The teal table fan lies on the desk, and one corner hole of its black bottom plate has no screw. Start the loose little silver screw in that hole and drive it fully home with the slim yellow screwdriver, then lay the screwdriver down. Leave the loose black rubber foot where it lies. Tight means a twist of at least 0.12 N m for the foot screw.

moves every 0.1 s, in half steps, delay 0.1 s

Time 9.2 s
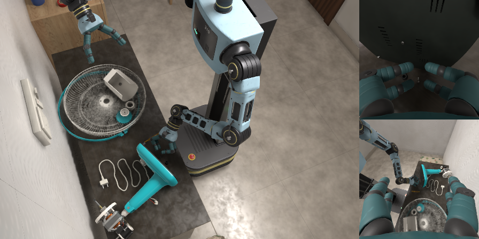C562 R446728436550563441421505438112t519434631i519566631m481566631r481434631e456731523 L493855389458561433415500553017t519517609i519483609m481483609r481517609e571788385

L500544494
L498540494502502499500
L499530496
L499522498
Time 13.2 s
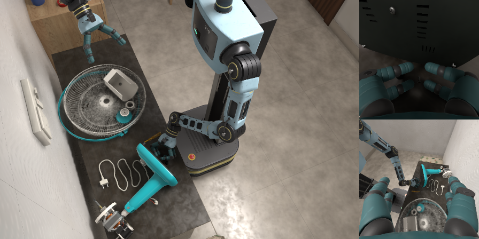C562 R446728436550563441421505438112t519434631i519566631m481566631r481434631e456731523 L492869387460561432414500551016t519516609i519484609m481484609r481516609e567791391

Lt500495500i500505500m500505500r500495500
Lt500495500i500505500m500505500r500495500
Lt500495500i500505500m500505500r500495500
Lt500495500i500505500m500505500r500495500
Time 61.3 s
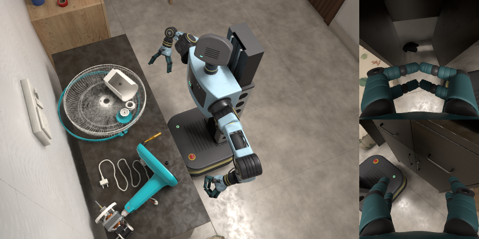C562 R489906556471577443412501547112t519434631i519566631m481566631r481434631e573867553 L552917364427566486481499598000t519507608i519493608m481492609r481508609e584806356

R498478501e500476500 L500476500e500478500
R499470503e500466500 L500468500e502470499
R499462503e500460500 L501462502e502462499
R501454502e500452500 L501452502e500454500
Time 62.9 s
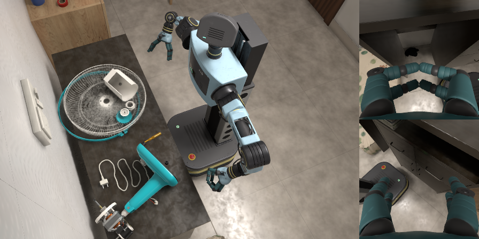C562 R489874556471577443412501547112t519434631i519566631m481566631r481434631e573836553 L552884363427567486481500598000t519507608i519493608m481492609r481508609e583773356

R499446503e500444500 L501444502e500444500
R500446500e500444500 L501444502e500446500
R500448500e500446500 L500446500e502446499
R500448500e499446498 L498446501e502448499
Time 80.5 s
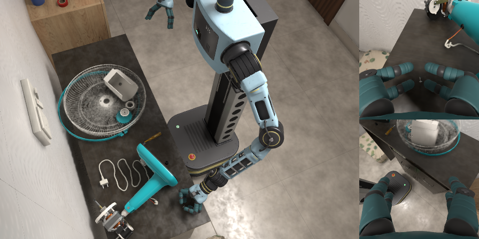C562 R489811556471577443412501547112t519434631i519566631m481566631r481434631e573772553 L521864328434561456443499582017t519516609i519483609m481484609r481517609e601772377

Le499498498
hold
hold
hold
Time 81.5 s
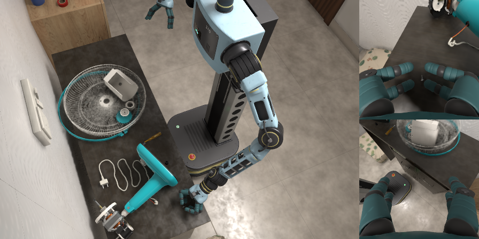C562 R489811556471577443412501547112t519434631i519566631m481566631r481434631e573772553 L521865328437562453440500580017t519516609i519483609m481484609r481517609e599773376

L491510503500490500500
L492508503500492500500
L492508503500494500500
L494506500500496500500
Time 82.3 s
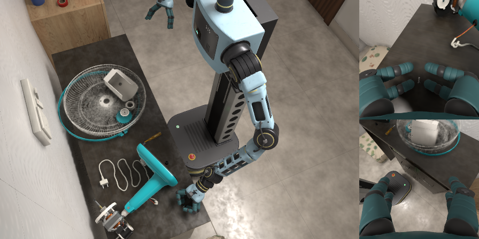C562 R489811556471577443412501547112t519434631i519566631m481566631r481434631e573772553 L519868328440562449435500576017t519516609i519483609m481484609r481517609e596776378

L500506500
hold
L498504501
L498504501
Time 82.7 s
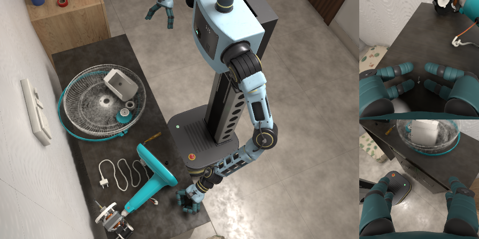C562 R489811556471577443412501547112t519434631i519566631m481566631r481434631e573772553 L519869328440562449435500576017t519516609i519483609m481484609r481517609e596776378

L500504500
L500504500
L500500500
hold
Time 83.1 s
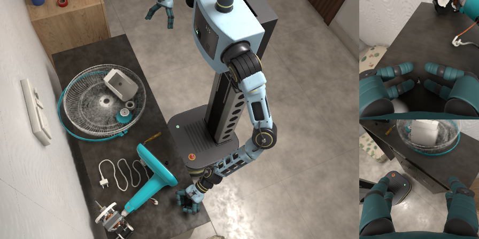C562 R489811557471577443412501547112t519434631i519566631m481566631r481434631e573772553 L519869328440562449435500576017t519516609i519483609m481484609r481517609e595777378

hold
hold
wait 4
Lt500495500i500505500m500504500r500495500
hold
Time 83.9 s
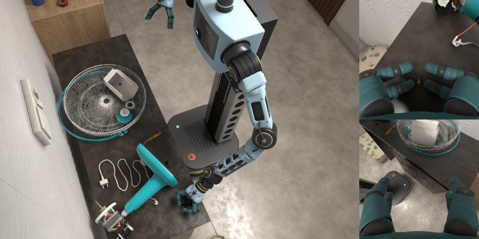C562 R489811557471577443412501547112t519434631i519566631m481566631r481434631e573772553 L519869328440562449435500576017t519516609i519483609m481484609r481517609e595777378

Lt500495500i500505500m500505500r500495500
Lt500495500i500505500m500505500r500495500
Lt500495500i500505500m500504500r500495500
Lt500495500i500505500m500504500r500495500
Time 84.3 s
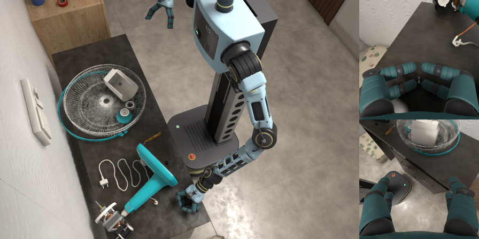C562 R489811557471577443412501547112t519434631i519566631m481566631r481434631e573772553 L519869328440562449435500576006t519510609i519489609m481489609r481512609e595777378

Lt500496500i500505500m500504500r500495500
Lt500497500i500504500m500504500r500495500
Lt500499499i500501499m500501499r500499499
L500500500i500502497r500499498
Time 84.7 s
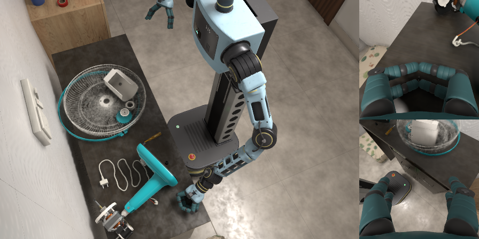C562 R489811557471577443412501547112t519434631i519566631m481566631r481434631e573772553 L519869328440562449435500576000t519506610i519493610m481493609r481506609e595777378

Li500502497m500501498
Lt500498499i500503498m500502499r500498499
hold
Lt500498499
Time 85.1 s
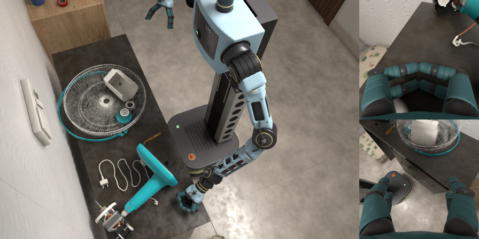C562 R489811556471577443412501547112t519434631i519566631m481566631r481434631e573772553 L519869328440562449435500576000t519506609i519493609m481493608r481507608e595777378

hold
L500498500
L500496500
L500492500t500499499
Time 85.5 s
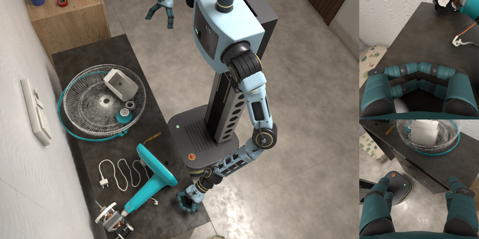C562 R489811557471577443412501547112t519434631i519566631m481566631r481434631e573772553 L519869328440562449435500576000t519506609i519493609m481493608r481507609e596776378

L498488501i500502499
L499486503
L501486504
L504490505i500502498
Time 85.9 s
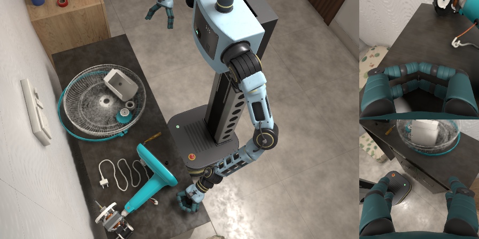C562 R489811556471577443412501547112t519434631i519566631m481566631r481434631e573772553 L519867328440562449435500576000t519506609i519493609m481493608r481507609e596775377

L507492508
L506494506t500499499
hold
L501496502
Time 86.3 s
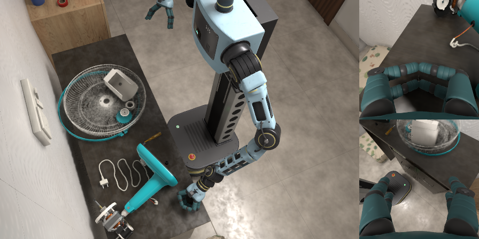C562 R489811556471577443412501547112t519434631i519566631m481566631r481434631e573772553 L520866329440562449435500576000t519506609i519493609m481493608r481507609e598773376

hold
Li500501499
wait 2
Le493490486
L499500503e484480472
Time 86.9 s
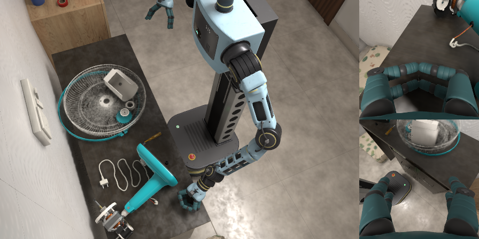C562 R489811557471577443412501547112t519434631i519566631m481566631r481434631e573772553 L520866329440562449435500576000t519506609i519493609m481493608r481507609e598773376

Le475472460
Le471470460
Le469470460
Le468472465
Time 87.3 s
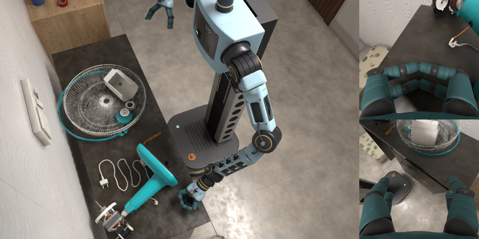C562 R489811556471577443412501547112t519434631i519566631m481566631r481434631e573772553 L520866329440562449435500576000t519506609i519493609m481493609r481507609e593769370

hold
L501498497
L502500499
hold
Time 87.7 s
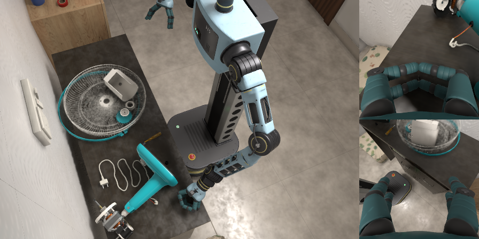C562 R489811556471577443412501547112t519434631i519566631m481566631r481434631e573772553 L520866329440562449435500576000t519506609i519493609m481493609r481507609e591766367

hold
Li500502499
hold
L501498502
L501494504
L501492504503498503500
L502488506504498505500
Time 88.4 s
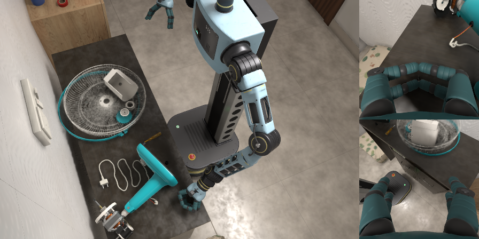C562 R489811556471577443412501547112t519434631i519566631m481566631r481434631e573772553 L520865329440562449435500576000t519506609i519493609m481493609r481507609e591766367

L501486508506498506500
L501482510506498506500
L504478511509498507500
L507476512510496509500
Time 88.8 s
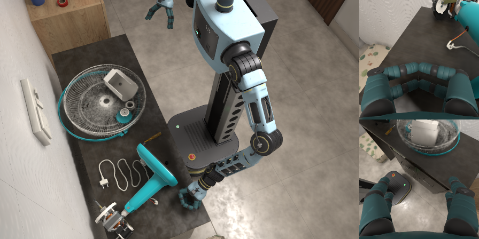C562 R489811556471577443412501547112t519434631i519566631m481566631r481434631e573772553 L521863330439562451434494575000t519506609i519493609m481493608r481507609e592763366

L507472512510496511500
L507470514511496513500
L506468517513496512500
L506468517513496512500
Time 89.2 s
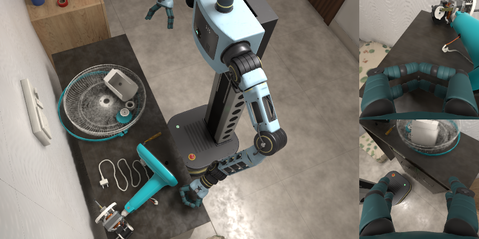C562 R489811556471577443412501547112t519434631i519566631m481566631r481434631e573772553 L522858333436561453433485573000t519506609i519493609m481493608r481507609e594758364

L508466516513496512500
L508468516514496514500
L506468517514496514500
L504468516514496514500
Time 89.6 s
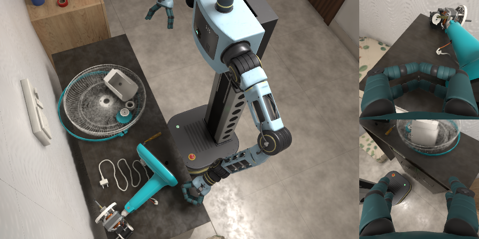C562 R489811556471577443412501547112t519434631i519566631m481566631r481434631e573772553 L523853335433560456432475569000t519506609i519493609m481493608r481507609e596753362

L500468519513496512500
L499470522513496512500
L497472522513496512500
L494474524514496514500
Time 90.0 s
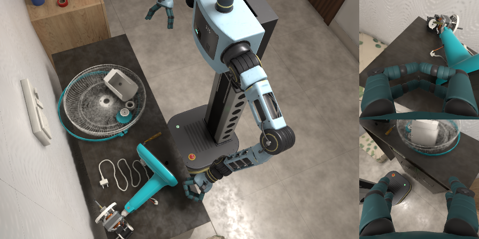C562 R489811556471577443412501547112t519434631i519566631m481566631r481434631e573772553 L523848338430558459433465565000t519506609i519493609m481493608r481507609e596748360

L492476524514498514500
L489476523512496515500
L489476523513496512500
L490476525513496512500
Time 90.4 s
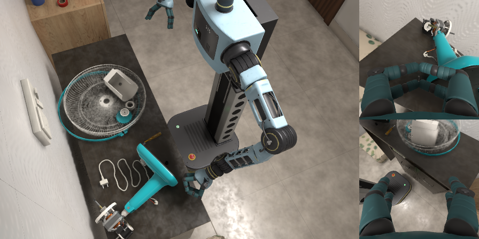C562 R489811556471577443412501547112t519434631i519566631m481566631r481434631e573772553 L522844342426556461434456561000t519506609i519493609m481493608r481507609e596745359

L490476525513496512500
L490476525514496514500
L490476525514496514500t500500499
L490476525514496514500
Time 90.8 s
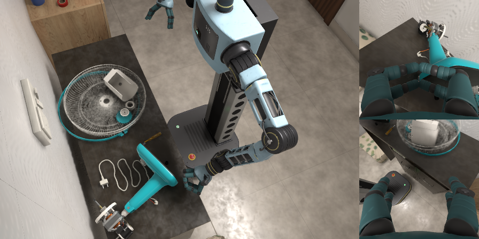C562 R489811556471577443412501547112t519434631i519566631m481566631r481434631e573772553 L521840346423553464436446555000t519506609i519493609m481493608r481507609e596743359

L490476525511496513500
L488476526511496513500
L488476526513496512500
L488476526514496514500t500499500
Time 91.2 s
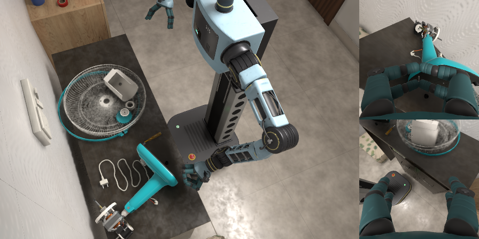C562 R489811556471577443412501547112t519434631i519566631m481566631r481434631e573772553 L519836350421550465439438550000t519507608i519493609m481493608r481507609e596741358

L489476523514496514500
L488478521514496514500
L485480518513496512500
L483484512513496512500
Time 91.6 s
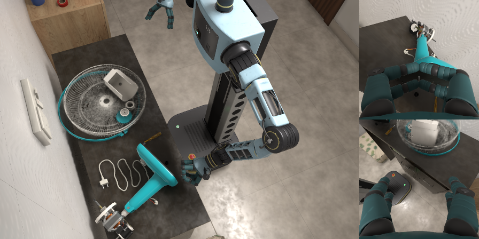C562 R489811556471577443412501547112t519434631i519566631m481566631r481434631e573772553 L517833353418547467443431544000t519506609i519493609m481493608r481507609e596740358

L480486509513496512500t500498499
L480490503511498513500
L479492501510498511500
L480496499508498510500
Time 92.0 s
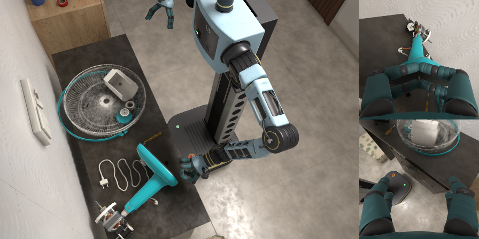C562 R489811556471577443412501547112t519434631i519566631m481566631r481434631e573772553 L514831354415543469447424538000t519506609i519493609m481493608r481507609e596741358

L485496499507498508500t500499499
L487498498506498506500
L489498500506498506500
L491498499
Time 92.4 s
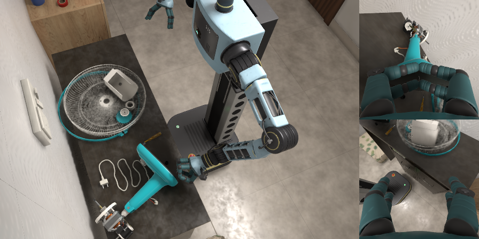C562 R489811556471577443412501547112t519434631i519566631m481566631r481434631e573772553 L512830354414541470450420534000t519506608i519493609m481493608r481507609e596742359

L494498500503498503500
hold
hold
hold
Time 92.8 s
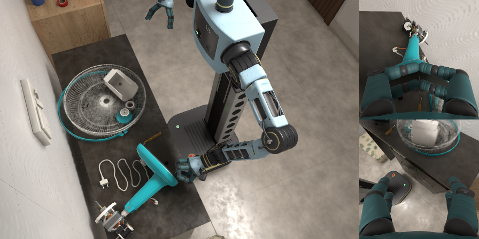C562 R489811556471577443412501547112t519434631i519566631m481566631r481434631e573772553 L511830354414540469451419532000t519506608i519493609m481493608r481507609e596743359

L497500499
L497500497
L496500495i500501499
L494500496
hold
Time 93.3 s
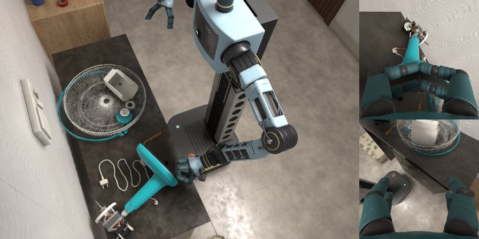C562 R489811556471577443412501547112t519434631i519566631m481566631r481434631e573772553 L510830353414540469451419532000t519506608i519493609m481493608r481507609e596743359

L497500497
L497500499
hold
hold
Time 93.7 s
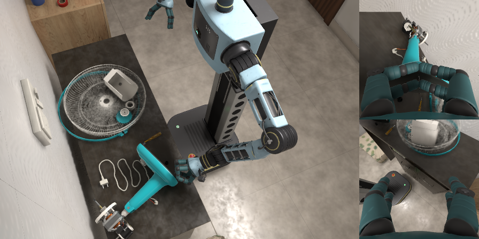C562 R489811556471577443412501547112t519434631i519566631m481566631r481434631e573772553 L510830353414540469451419532000t519506608i519493609m481493608r481507609e596743359

hold
L499500498
hold
L497500499
L497500499
L497500499
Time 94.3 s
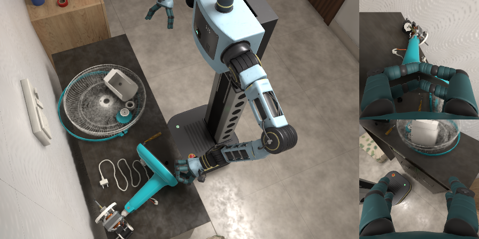C562 R489811556471577443412501547112t519434631i519566631m481566631r481434631e573772553 L510831352414540469451419532000t519506608i519493609m481493608r481507609e596743359

L497500499
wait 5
L497500499
hold
hold
hold
Lt500503500i500499499m500499499r500501499
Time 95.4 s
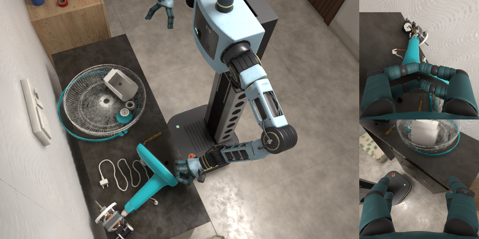C562 R489811557471577443412501547112t519434631i519566631m481566631r481434631e573772553 L509831352414540469451419532000t519506608i519493609m481493608r481506609e596744359

Lt500508500i500493500m500494500r500506500
Lt500511501i500490501m500491501r500510501
Li500491501r500509501
hold
Li500498500
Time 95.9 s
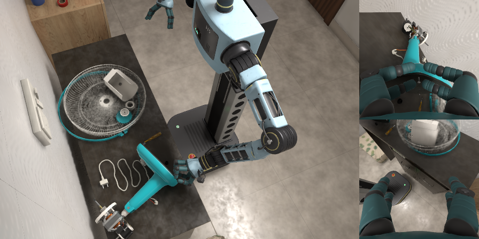C562 R489811556471577443412501547112t519434631i519566631m481566631r481434631e573772553 L509831352414540469451419532017t519517609i519484609m481485609r481515609e596744359

hold
Lt500499500i500501500
L504498505
L508498512
L518496521
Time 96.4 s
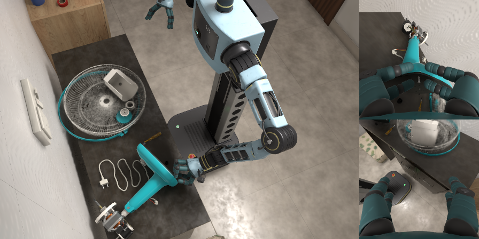C562 R489811556471577443412501547112t519434631i519566631m481566631r481434631e573772553 L510831353414540469451419532017t519516609i519484609m481484609r481517609e596743359

L525494529
L535492538
L541490543
L541492543
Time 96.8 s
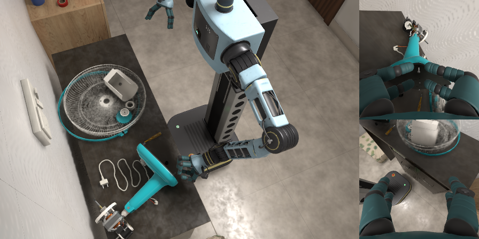C562 R489811556471577443412501547112t519434631i519566631m481566631r481434631e573772553 L515830358414541469450419532017t519516609i519484609m481484609r481517609e596741358

L535492538
L522494526
hold
L504498505
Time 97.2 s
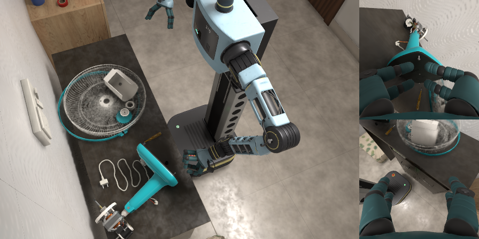C562 R489811557471577443412501547112t519434631i519566631m481566631r481434631e573772553 L519828362414540469451419532017t519516609i519484609m481484609r481517609e596739358

L501500502
hold
hold
Lt500502503i500498503m500498503r500502503
Lt500512513i500488513m500488513r500512513
